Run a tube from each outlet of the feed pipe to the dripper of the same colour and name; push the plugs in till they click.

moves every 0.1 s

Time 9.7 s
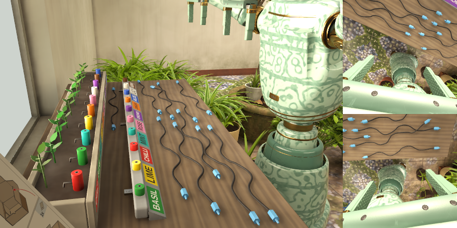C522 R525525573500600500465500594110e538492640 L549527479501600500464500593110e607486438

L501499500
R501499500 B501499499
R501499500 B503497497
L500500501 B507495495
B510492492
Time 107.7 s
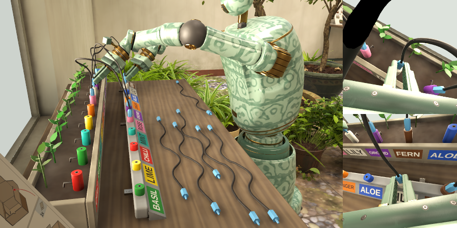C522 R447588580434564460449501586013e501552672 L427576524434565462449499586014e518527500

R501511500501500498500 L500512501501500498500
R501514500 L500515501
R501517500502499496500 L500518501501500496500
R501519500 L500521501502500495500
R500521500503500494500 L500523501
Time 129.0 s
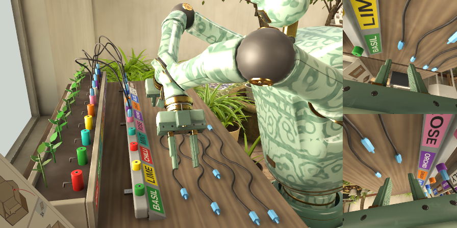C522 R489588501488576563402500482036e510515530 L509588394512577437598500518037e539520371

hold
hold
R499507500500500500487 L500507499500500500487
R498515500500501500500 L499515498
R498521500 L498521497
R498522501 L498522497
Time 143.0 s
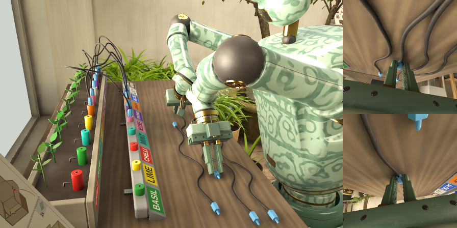C522 R506603522490577564401500484013e509525549 L530604412515577438597500523014e531525384

hold
hold
R500487497495501501500 L500487499503498503500
R500474494491503502500 L499474498507495506500
R500466486487505503500 L498467497510493509500e521481470
R498465478485505503500 L495467494512492511500
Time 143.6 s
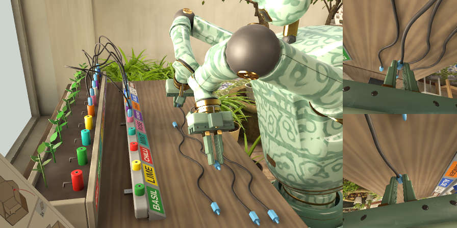C522 R506594519490583554401496488013e514520555 L529595411512583446595506529014e537519377

R496468469484505502500 L492471491513492511500
R496472463483506503500 L492476489513492511500
R495476456483506503500e499496493 L490481488513492511500
R494479451483506503500 L489484487513492512500
R494483447483506503500 L488488485513492512500
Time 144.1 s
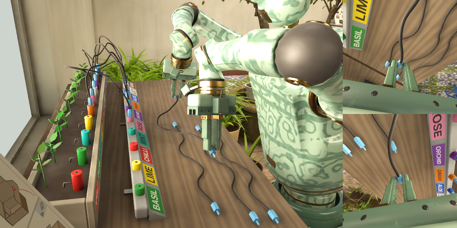C522 R503580497490596527401489501013e516515553 L524583405499595469587516547014e552517356

R494485445483505503500 L488490484512492511500
R494488443483505503500 L488493484512492511500
R493491442484505503500 L487496485512492511500
R494492441484505503500 L487498484512493510500
R494493440484505504500 L487498484512493510500
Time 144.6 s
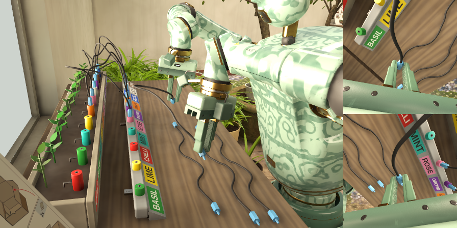C522 R500573467487599499402487515013e511515539 L517579396482598490575520563014e566527341

R493494441484505504500 L487498484512492511500
R493494441483506503500 L487498484512492512500
R493494443483506503500 L487498483512492512500
R492494444483505504500 L487498483513492512500
R492494447482505504500 L487499485513492511500
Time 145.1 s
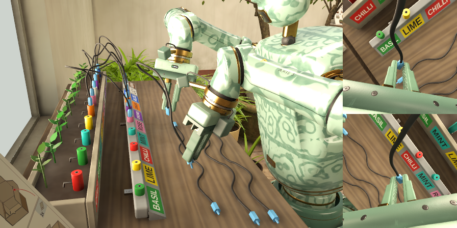C522 R497570435480594472405488528013e508519523 L510579387462592507560519578014e581539332

R492495451482506504500 L488499486513492511500
R491496461482506504500 L488498488513492512500
R490497470482506504500 L489499490513492512500
R486498482483506503500 L488499494513492512500
R478499490483505503500 L486500497513492512500
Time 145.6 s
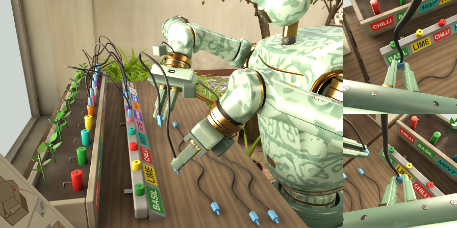C522 R491568416470579447409494542013e505526517 L503579381441578520544510590014e594547329

R464500490485505503500 L482502500511493510500
R452500487488504503500 L479504501509495508500
R446502484491503502500 L477506501506496506500
R446503484494502502500 L478506501504497504500
R449506485496502502500 L480507503503498503500
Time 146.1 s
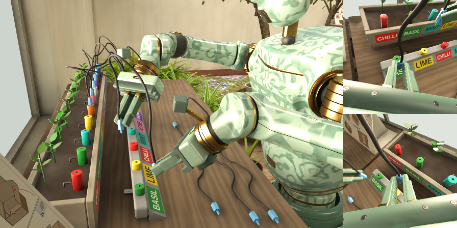C522 R467569408464567434412500548013e502539514 L492582381429566525534501594014e592549329

R454508485497501501500 L483507503502499502500
R463510488498501501500 L487507503
R475508492 L492505503
R488504496 L497502502
L500500501
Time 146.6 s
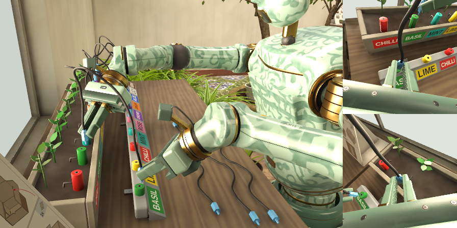C522 R450573403463564433413501549013e504546503 L485585382428564525533500594014e586550330

hold
hold
hold
hold
R496501500 L498500500501500501500
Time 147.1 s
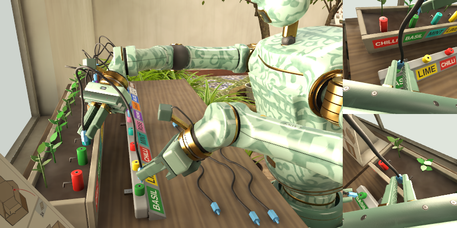C522 R450573403463564433413500549013e504546503 L485585382428564525533500594014e586550330

R492502500 L497502500
R494503499 L497503500
R497503500 L499503500
R500503501 L501503501
R500504501 L501504500
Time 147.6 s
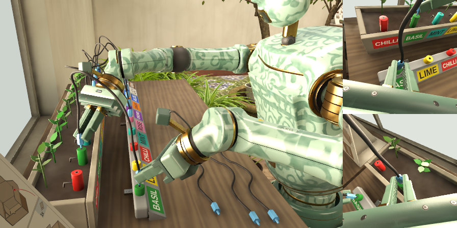C522 R447575403463564433413500549013e505548501 L484587382427563526533500594014e586551330

R500506500 L500506500
R501507500 L500507500500500499500
R500510500501500500500 L500509500
R500514500502500499500 L500513500500500498500
R500516500503500498500 L500514500499500497500
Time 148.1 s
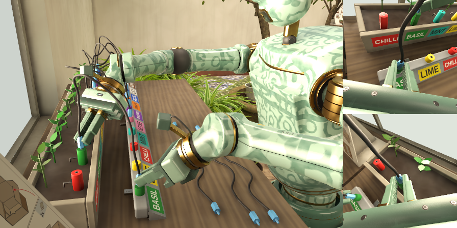C522 R447577403462563433413500549013e505549501 L484589382427563526533500594014e586551330

R500520500504500497500 L500517500499500495500
R500522500505500497500 L500519500499500494500
R499522500506499497500 L500517500e495498501
R499519500
L500516500
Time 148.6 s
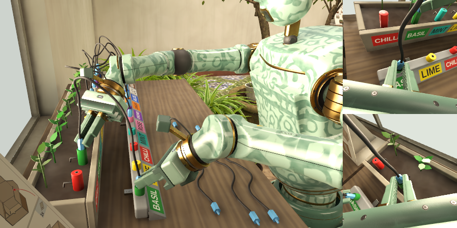C522 R447578403462564433413500549013e505550500 L484590382427563525533500595014e585551330

R499513500503500498500 L500511500500500496500
R499507500502500498500e500497502 L500506500500500498500
R500502500501500499500 L500501500500500499500
R500498500500500500500 L500497500500500500500
R500497500
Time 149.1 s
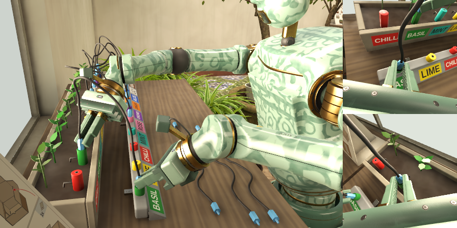C522 R447578403463564433413500549013e504549502 L484590382427564526533499595014e586551330

hold
hold
R500497501499500501523 L501497501500500501523
hold
L501498500
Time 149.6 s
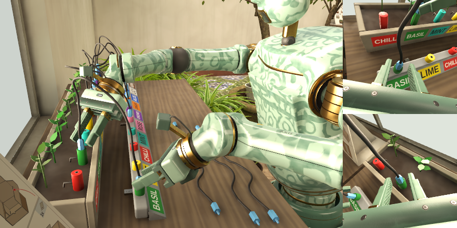C522 R447577403462564433413500549036e504549502 L484589382427563525533500595037e586551330

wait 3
R501499500
hold
hold
R511492503 L504494500
R523484507501500500500 L509487498
